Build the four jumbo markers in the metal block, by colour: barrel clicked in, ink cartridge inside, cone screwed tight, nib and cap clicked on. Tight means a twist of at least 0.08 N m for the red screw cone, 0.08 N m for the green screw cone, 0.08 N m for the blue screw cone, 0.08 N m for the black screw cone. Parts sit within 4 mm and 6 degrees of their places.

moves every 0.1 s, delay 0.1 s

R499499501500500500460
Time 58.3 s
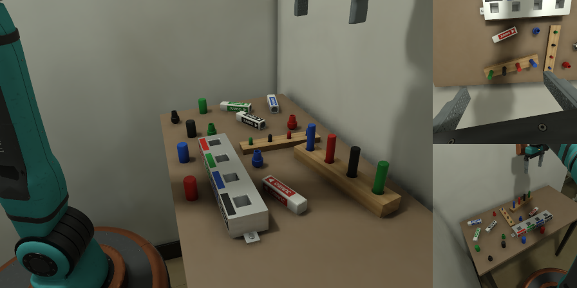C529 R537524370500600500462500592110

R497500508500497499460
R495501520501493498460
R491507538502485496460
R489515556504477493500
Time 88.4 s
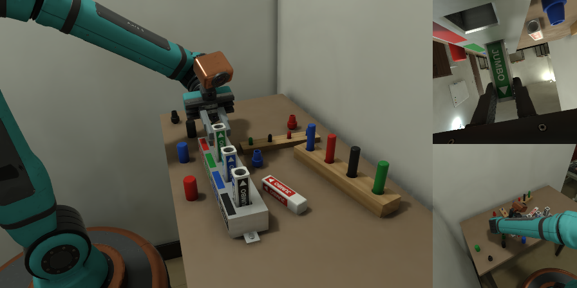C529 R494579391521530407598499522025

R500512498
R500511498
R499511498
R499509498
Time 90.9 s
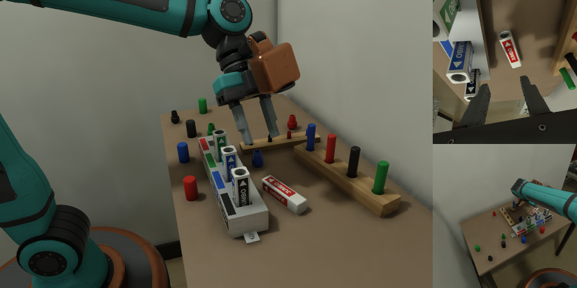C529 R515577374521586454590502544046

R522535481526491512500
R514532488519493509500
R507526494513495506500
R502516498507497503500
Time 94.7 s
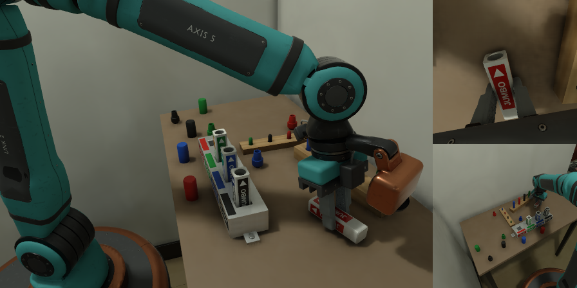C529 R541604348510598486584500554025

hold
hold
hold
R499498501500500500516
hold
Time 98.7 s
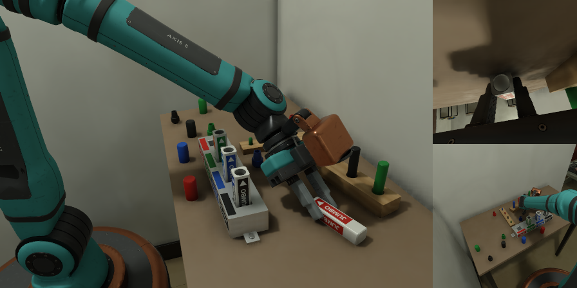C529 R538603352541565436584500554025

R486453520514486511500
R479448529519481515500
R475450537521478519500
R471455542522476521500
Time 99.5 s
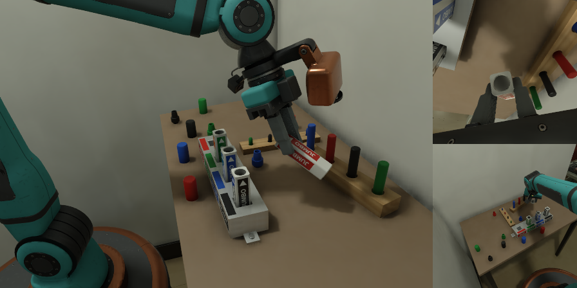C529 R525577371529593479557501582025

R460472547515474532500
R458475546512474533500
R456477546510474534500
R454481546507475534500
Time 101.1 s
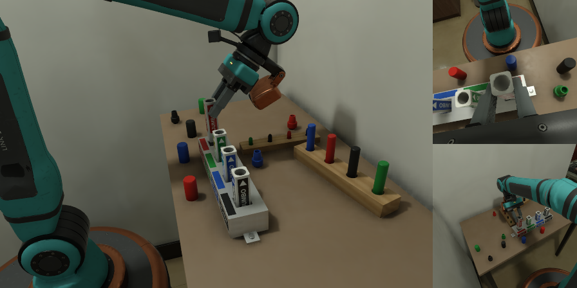C529 R488575410437577486478500598025

hold
R500500500
R500501501
R500503501
R500505500
R499506500
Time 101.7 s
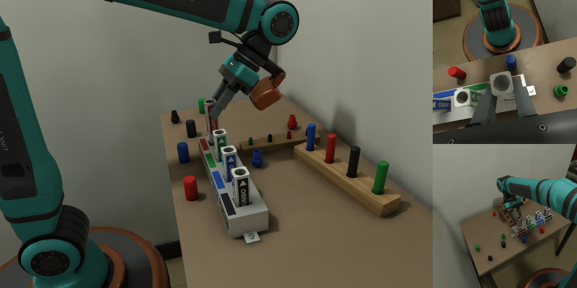C529 R489576410437577486478500598025

R499506500
R499506500
R499507500
R499507500
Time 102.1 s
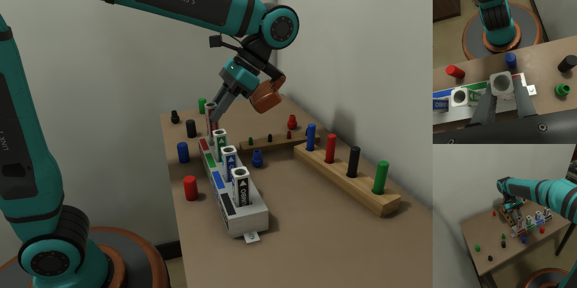C529 R489578410437577486478500598025

R499507500
R499506500
R499507500
R499507500
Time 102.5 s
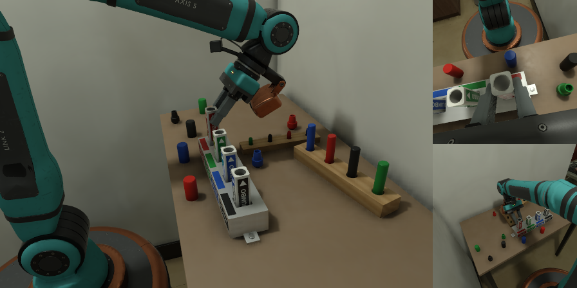C529 R489581410437577486478500598025

R499509500
R499509500
R499509500
R499510500
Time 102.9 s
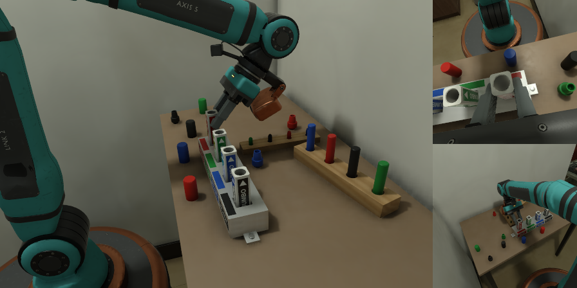C529 R489582410437576486478500598025

R499512500
R499514500
R498515500
R498514500
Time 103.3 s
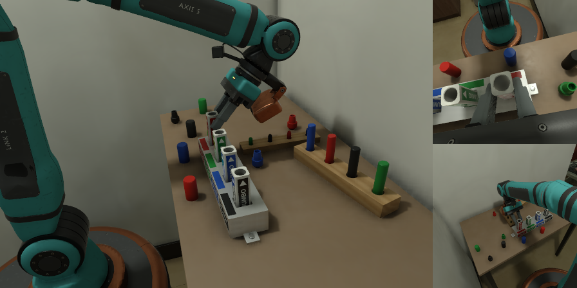C529 R489584410436576486478500598025

hold
hold
R499507500
hold
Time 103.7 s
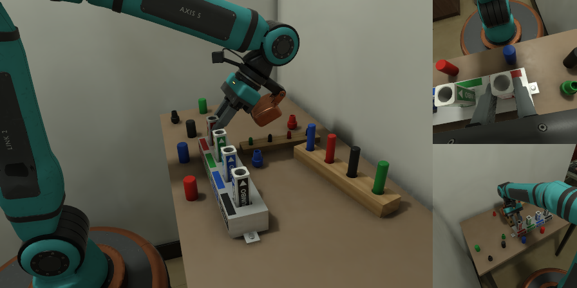C529 R489586410437576486478500598025

hold
R499503500
R499501500500500499516
hold
hold
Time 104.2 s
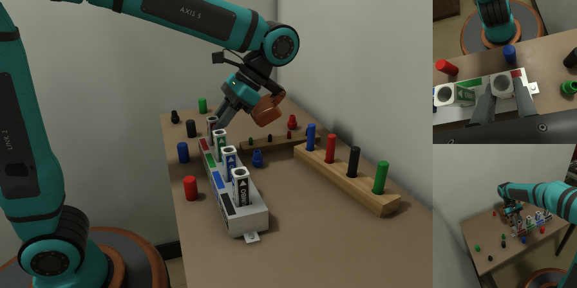C529 R489587410437576485478500598041

hold
R499496500
R500490500
R503482501500500499495
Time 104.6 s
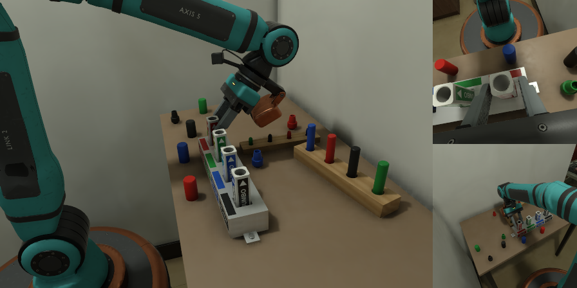C529 R489586410437576486478500598041

R510471500501499498500
R520464498501497495500
R539470492504492488500
R556481487506486481500
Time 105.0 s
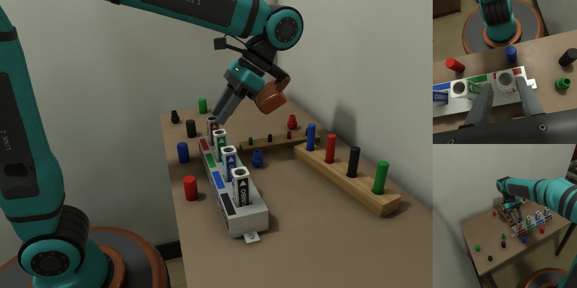C529 R493578410440579485476500597036

R568492484509482475500
R573498484511479472500
R575501484513478471500
R575502485514478472500
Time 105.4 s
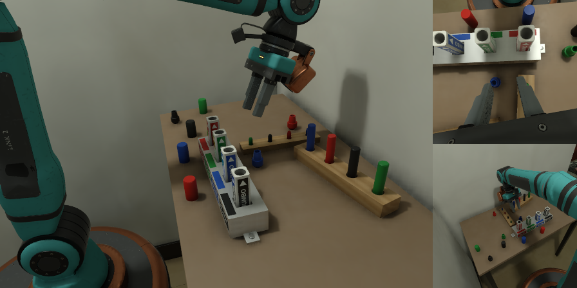C529 R514575405465593485458499591036

R570504487514480475500
R562504489512483479500
R547506491510487484500
R534507494507491489500
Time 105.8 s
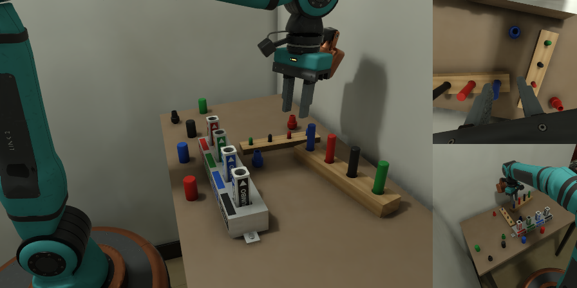C529 R536576401493600495439499580036

R519506496
R509503498
hold
hold
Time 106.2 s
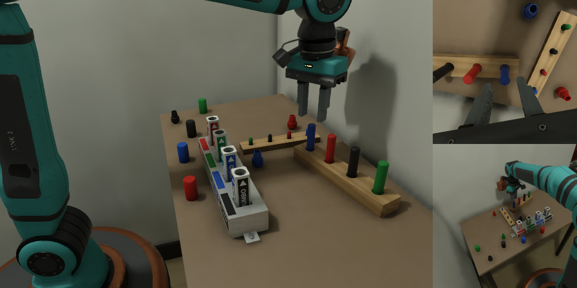C529 R543578400500600500435500576036

hold
R499509501
R499518501
R499520501
R499515500
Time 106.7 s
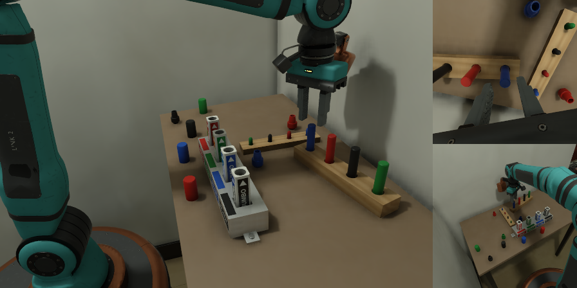C529 R543583400500600500435500576036

R499508500
hold
hold
hold
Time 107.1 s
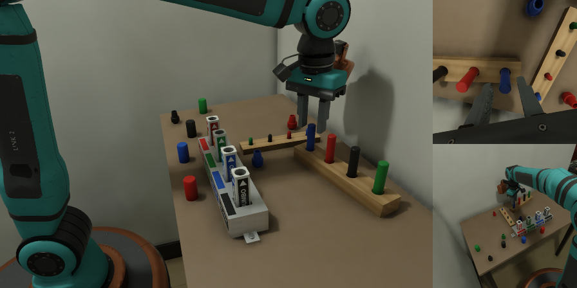C529 R543585400500600500435500576036

R499499500500500500478
hold
hold
hold
R499494500
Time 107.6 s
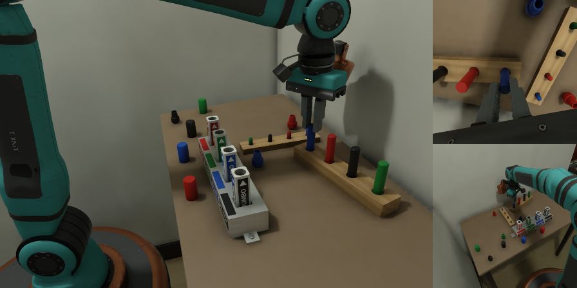C529 R543585400500600500435500576016

R499486500
R497473500
R494459498
R485450493
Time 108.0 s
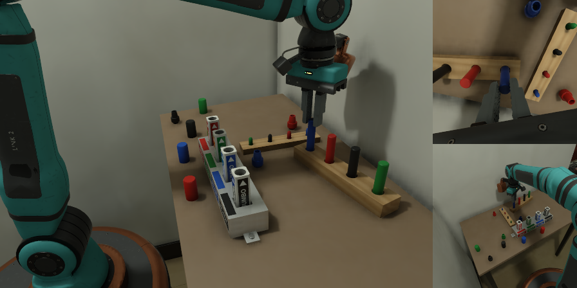C529 R543580400500600500435500576016

R472448485
R459453477
R450460472
R445468469
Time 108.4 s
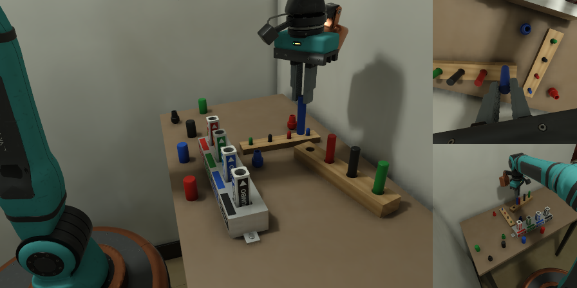C529 R532563394500600500435500576016

R442475468
R440480467
R439485466
R442490468
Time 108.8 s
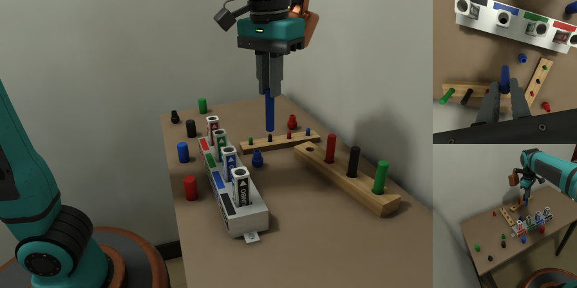C529 R514556383500600500435500576016

R448495471
R460500478
R472505485
R483506491
